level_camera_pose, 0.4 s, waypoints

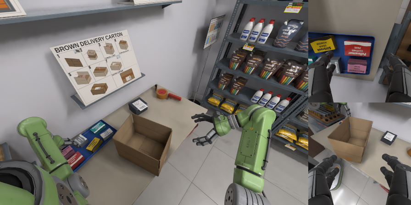R 209 518 359, -77 61 18, 15 -10 98, 110, tips 18 -63 147, 18 63 147, -18 63 147, -18 -63 146. L -493 668 302, 1 100 0, -54 0 -84, 126, tips 18 71 147, 18 -71 147, -18 -71 146, -18 71 146. Base. Camera 787, 0 68 73, 100 0 0
R552629340423561518515490598110t500500500i500500500m500500500r500500500 L377667325501600500446500416126t500500500i500500500m500500500r500500500 B500500500

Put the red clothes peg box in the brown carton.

R552629340423561518515490598109t500500499m500500499r500501500 L380679326499600500442500418118t500495501i500506501m500507501r500493501
